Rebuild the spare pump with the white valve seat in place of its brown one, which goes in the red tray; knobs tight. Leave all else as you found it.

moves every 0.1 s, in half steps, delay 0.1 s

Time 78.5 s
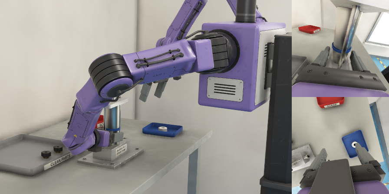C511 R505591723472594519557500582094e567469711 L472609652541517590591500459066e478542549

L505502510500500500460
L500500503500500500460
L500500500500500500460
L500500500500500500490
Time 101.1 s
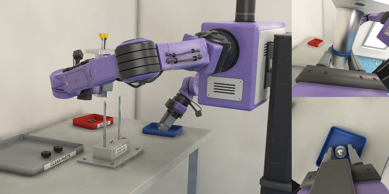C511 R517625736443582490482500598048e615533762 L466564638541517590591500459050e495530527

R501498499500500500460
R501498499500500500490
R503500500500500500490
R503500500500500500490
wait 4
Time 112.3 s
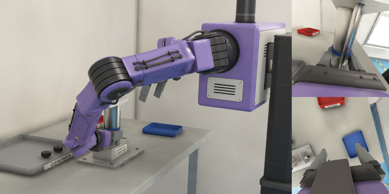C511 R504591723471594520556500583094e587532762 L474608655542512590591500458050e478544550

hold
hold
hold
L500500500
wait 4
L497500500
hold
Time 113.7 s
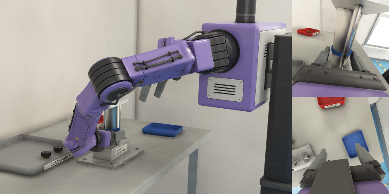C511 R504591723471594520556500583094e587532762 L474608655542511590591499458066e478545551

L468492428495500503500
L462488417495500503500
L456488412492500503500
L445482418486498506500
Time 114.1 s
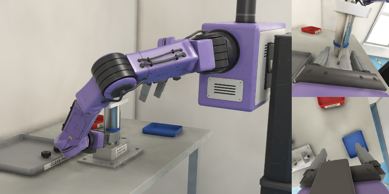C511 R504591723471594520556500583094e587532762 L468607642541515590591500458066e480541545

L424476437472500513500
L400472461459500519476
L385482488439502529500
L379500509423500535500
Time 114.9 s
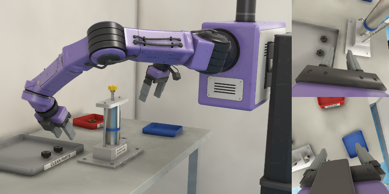C511 R504591723471594520556500583094e587532762 L435607636527580554591498458042e475523554

L416542537415500544500
L428538532427500539500
L452536524451500528500
L474536514473500516500
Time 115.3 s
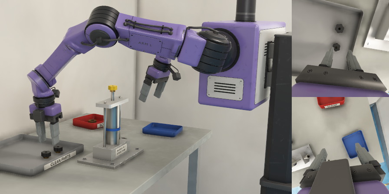C511 R504591723471594520556500583094e587532762 L420614641505600508591499459042e470514586

L492528506
hold
hold
hold
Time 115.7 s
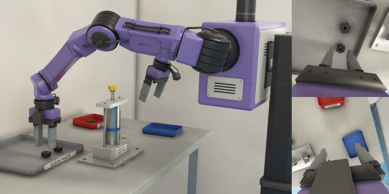C511 R504591723471594520556500583094e587532762 L418618642501600500591499459042e471518596

hold
hold
hold
L500514500
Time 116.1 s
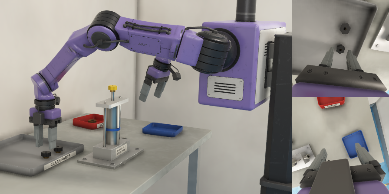C511 R504591723471594520556500583094e587532762 L418619643500600500591500459042e471518597

L501526501499500501500
L503532503e496526507
L500530503
L500528500
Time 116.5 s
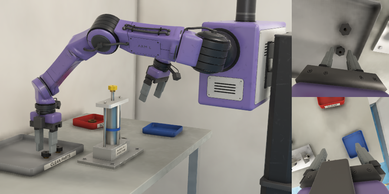C511 R504591723471594520556500583094e587532762 L418622643500600499591500459042e471520598

L500524497
L500516500
hold
hold
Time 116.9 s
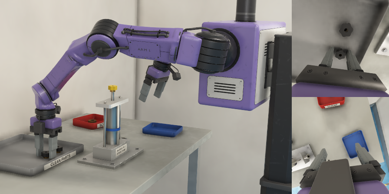C511 R504591723471594520556500583094e587532762 L418626643500600500591500459042e471524598

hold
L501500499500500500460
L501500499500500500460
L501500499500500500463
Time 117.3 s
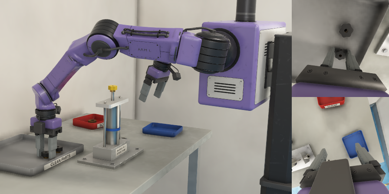C511 R504591723471594520556500583094e587532762 L418627643500600500591500459026e471524598

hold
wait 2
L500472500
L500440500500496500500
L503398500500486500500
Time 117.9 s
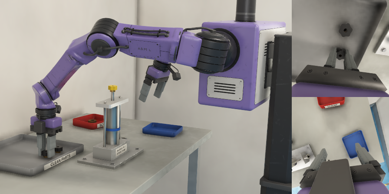C511 R504591723471594520556500583094e587532762 L418624643500600500591500459026e471523598

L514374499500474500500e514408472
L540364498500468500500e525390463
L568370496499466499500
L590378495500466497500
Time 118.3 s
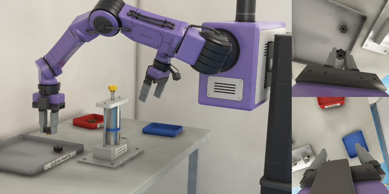C511 R504591723471594520556500583094e587532762 L421606643499600500596501470027e473507594

L602384495500466497500
L607386494499466499500e583378486
L610390494499466499500e607376510
L617402492499464499500e629380533
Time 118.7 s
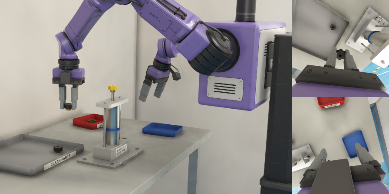C511 R504591723471594520556500583094e587532762 L440582642499600500600501493026e484485588

L623422492499464499500e641396541
L617456492499468499500e627426539
L602490492500474497500e601454537
L568518494500482497500
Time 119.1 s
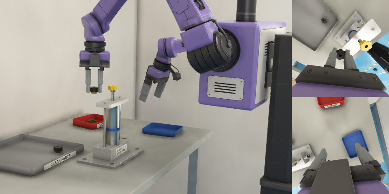C511 R505591723471594520556500583094e587532762 L460570641499600500599501513026e507466594

L535532497
L511528499
hold
hold
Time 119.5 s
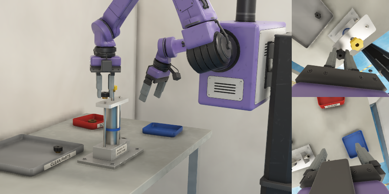C511 R504591723471594520556500583094e587532762 L467574641500600500598500519026e514464598

L503500500
hold
hold
L499506501500494500500
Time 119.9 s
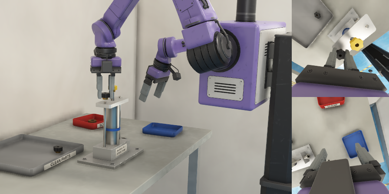C511 R504591723471594520556500583094e587532762 L467575641500600500598500519026e514464599

L500512503500490500500e505504521
L500514503500490500500e508504526
L500514503e507504525
hold
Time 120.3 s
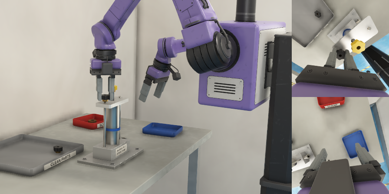C511 R504591723471594520556500583094e587532762 L467576641500600500597500524026e514465601

hold
hold
hold
L503504500500550500500
L503504500500600500500
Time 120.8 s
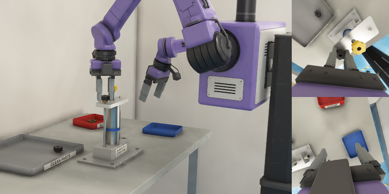C511 R504591723471594520556500583094e587532762 L467577641500600500597500524026e515465603

L503504500500636500500e450508439
L504504498501644499500
L504504498501646499500
L504504498501648499500e443526432
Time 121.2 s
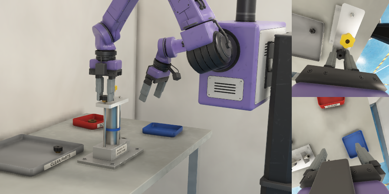C511 R504591723471594520556500583094e587532762 L467577641500600500590500457026e508466594

L504504498500648500500
L504504498501648499500e440540430
L504504498499648499500
L503504497499648499500e441552437
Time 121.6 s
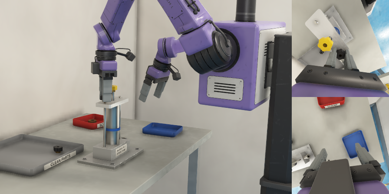C511 R504591723471594520556500583094e587532762 L467577641499600500523500403026e499470583

L503504497499648499500
L501504499499646499500e447560445
L501504499499646499500
L501504499499648499500
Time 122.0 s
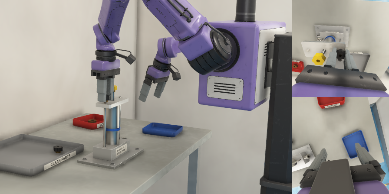C511 R504591723471594520556500583094e587532762 L467577641500600500438500422026e490479572

L500504497499648499500e463558464
L500504497500648500500
L499504499499648501500e470556473
L500504500499648501500
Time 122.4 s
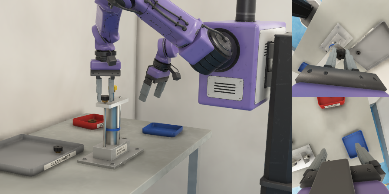C511 R504591723471594520556500583094e587532762 L467577641500600500401500488026e483489565

L500504500499646501500e476552481
L500504500499646501500
L500504500499648501500
L500504500499648501500e484544488
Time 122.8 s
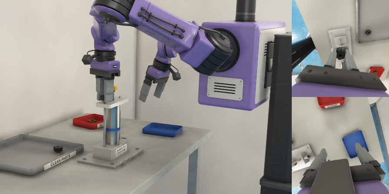C511 R504591723471594520556500583094e587532762 L467577641501600500437500578026e479498561

L499504501499648501500
L500504503499648501500
L501504501500648500500e487542494
L501504501501646501500
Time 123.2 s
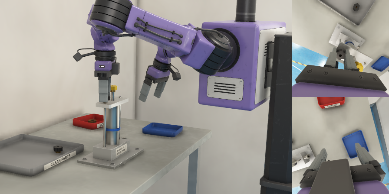C511 R504591723471594520556500583094e587532762 L467577641501600500522500598026e477505560

L501502501501646501500
R500500500 L501502501501640501500
L501502501501598501500
L501502501501550501510
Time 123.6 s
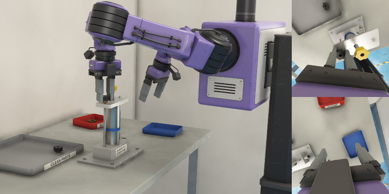C511 R504591723471594520556500583094e587532762 L467577641500600500589500545026e475511559

hold
hold
hold
L499500499500500500500
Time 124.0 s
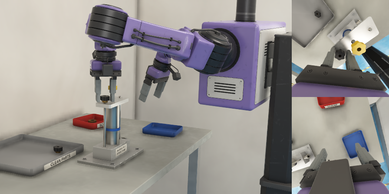C511 R504591723471594520556500583094e587532762 L467578641500600500597500524036e475512559

hold
L500500500
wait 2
L501500499500450500500e501496499
L501500496500400500500
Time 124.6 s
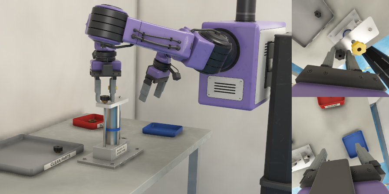C511 R504591723471594520556500583094e587532762 L467578641500600500597500524036e475512559

L501500496500366500500
L501498499500358500500e509468505
L500498500500354500500
L500498500500354500500
